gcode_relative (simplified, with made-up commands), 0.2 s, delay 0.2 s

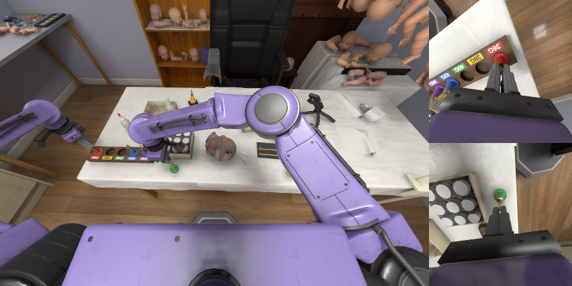R 372 197 117, 0 0 -100, -100 1 0, 4. L 460 578 89, 0 0 -100, 65 76 0, 10. Base. Head 0 58. Camera 118 -1 651, 53 0 -85, 0 -100 0

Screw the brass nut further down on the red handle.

T1 G91 G1 X-0.4 Y-0.5 Z-11.6 A0.0 B0.0 C0.0 S0.0
T2 G91 G1 X-0.1 Y0.3 Z0.0 A0.0 B-0.3 C-24.0 S0.3
